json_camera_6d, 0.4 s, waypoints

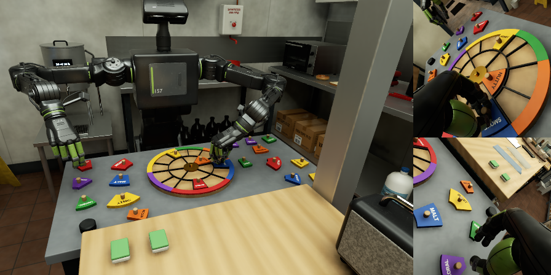R -400 72 803, 1 91 41, 65 30 -70, 22, tips 15 28 124, 24 65 125, 6 65 125, -10 40 66, -21 39 60. L 47 82 958, -9 90 42, 97 -1 24, 3, tips 15 -36 124, 24 -56 125, 6 -53 125, -10 -43 56, -22 -42 51. Base. Camera 522, 3 -90 -43
{"right": {"position": [-0.400, 0.072, 0.803], "rotation": [0.758, -0.274, 0.592, 0.653, 0.300, -0.696], "gripper": 0.022, "thumb": [0.015, 0.028, 0.124], "index": [0.024, 0.065, 0.125], "middle": [0.006, 0.065, 0.125], "ring": [-0.010, 0.040, 0.066], "little": [-0.021, 0.039, 0.060]}, "left": {"position": [0.047, 0.082, 0.958], "rotation": [-0.223, -0.432, 0.874, 0.970, -0.012, 0.241], "gripper": 0.003, "thumb": [0.015, -0.036, 0.124], "index": [0.024, -0.056, 0.125], "middle": [0.006, -0.053, 0.125], "ring": [-0.010, -0.043, 0.056], "little": [-0.022, -0.042, 0.051]}, "base": [0.000, 0.000, 0.000]}

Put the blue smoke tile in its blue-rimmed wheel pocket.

{"right": {"position": [-0.401, 0.072, 0.803], "rotation": [0.757, -0.273, 0.593, 0.653, 0.300, -0.696], "gripper": 0.022, "thumb": [0.015, 0.028, 0.124], "index": [0.024, 0.065, 0.125], "middle": [0.006, 0.066, 0.125], "ring": [-0.010, 0.040, 0.066], "little": [-0.021, 0.039, 0.059]}, "left": {"position": [0.047, 0.082, 0.958], "rotation": [-0.220, -0.431, 0.875, 0.971, -0.009, 0.239], "gripper": 0.003, "thumb": [0.015, -0.035, 0.124], "index": [0.024, -0.057, 0.125], "middle": [0.006, -0.053, 0.125], "ring": [-0.010, -0.043, 0.055], "little": [-0.021, -0.041, 0.051]}, "base": [0.000, 0.000, 0.000]}
